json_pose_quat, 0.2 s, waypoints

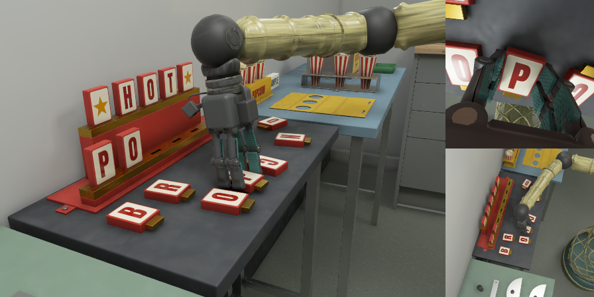R 641 255 26, -18 -1 -98, 8 -100 0, 49. Camera 254 782 320, 59 -73 -35, -78 -62 -2
{"arm": {"position": [0.641, 0.255, 0.026], "rotation": [0.002, 0.995, 0.043, -0.090], "gripper": 0.049}}

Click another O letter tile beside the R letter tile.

{"arm": {"position": [0.643, 0.255, 0.050], "rotation": [0.002, 0.996, 0.043, -0.081], "gripper": 0.039}}
